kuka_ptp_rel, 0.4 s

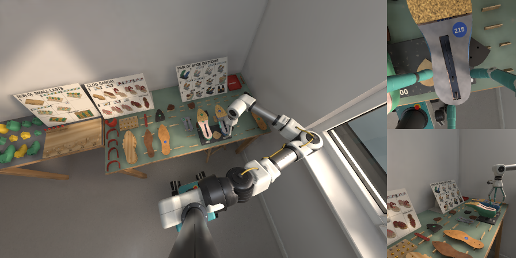R joints 63 83 -69 114 -97 84 -15, 394 -375 907, 2 -1 -100, -69 -72 -1, 68, tips 0 -41 200, 36 20 199, -34 19 199. Torso joints 377. Base. Camera 53 -28 1879, 39 -11 -91, -29 -96 -1

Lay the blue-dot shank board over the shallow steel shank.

GRIP(76.4)
SET_thumb({thumb_x 0.0, thumb_y -5.6, thumb_z 0.0})
SET_index({index_x 4.3, index_y 2.7, index_z 0.1})
SET_middle({middle_x -4.6, middle_y 3.5, middle_z 0.0})
